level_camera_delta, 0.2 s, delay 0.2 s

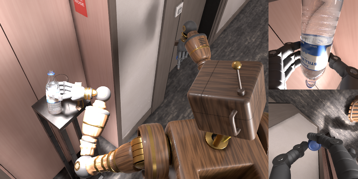R 297 1104 1108, -8 100 5, 10 6 -99, 26, tips 0 -20 145, 23 -3 143, 0 24 147, -23 87 141. L -365 957 715, -100 -9 -2, 6 -46 -88, 50, tips 0 37 145, 23 -31 146, 0 -32 146, -23 -32 146. Camera 2295, 1 79 61, 100 -2 0

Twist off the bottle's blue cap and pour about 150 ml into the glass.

R501500500500500500485t500509497i500500500m500483494r500500500 L482522510469517493486t500480496i500510498m500512497r500510498
